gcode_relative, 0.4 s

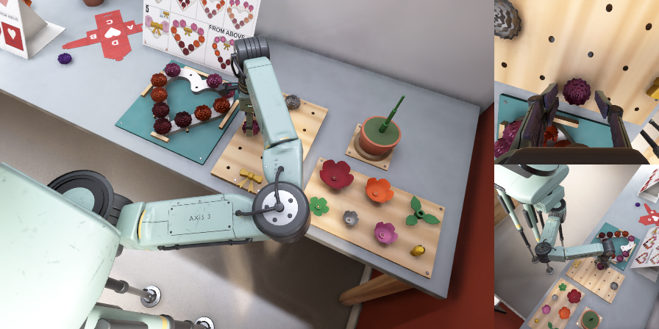R 674 -108 878, 0 0 -100, -94 -34 0, 63. Base. Camera 193 -352 1590, 43 23 -87, 46 -89 -1

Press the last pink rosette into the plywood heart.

G91 G1 X0.0 Y0.0 Z-16.7 A-0.1 B-0.2 C0.0 S43.4
